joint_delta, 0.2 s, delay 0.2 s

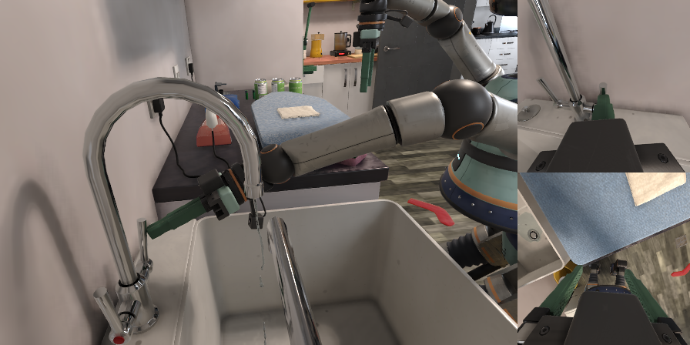R joints 142 -14 -119 43 -27 104 -128, 405 66 1104, 0 0 -100, 0 -100 0, 80. L joints -55 135 15 56 -128 27 -82, 651 666 971, 69 65 -33, 69 -73 0, 0. Torso joints 203. Camera 310 971 1262, 39 -81 -43, -91 -41 -6

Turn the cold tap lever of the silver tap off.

R497496499493499503498500 L460518505436547474469501
